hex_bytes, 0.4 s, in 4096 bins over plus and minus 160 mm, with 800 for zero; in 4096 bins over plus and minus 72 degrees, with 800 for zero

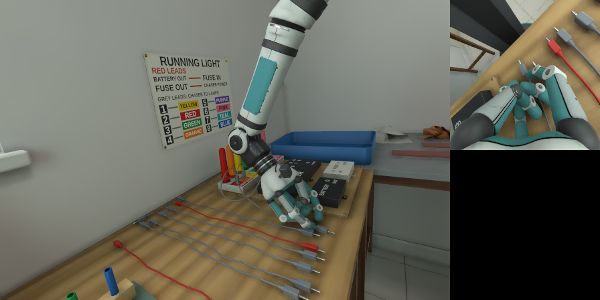R 160 303 439, 49 73 -47, -52 68 51, 18, tips 0 29 99, 19 -6 146, 6 -9 116, -6 -10 116, -20 -6 147. Base. Camera 319, -3 24 97, 99 13 0

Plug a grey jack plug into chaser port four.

8037EA869800800800E128008008008147F680E800800800800800800800800800800800800
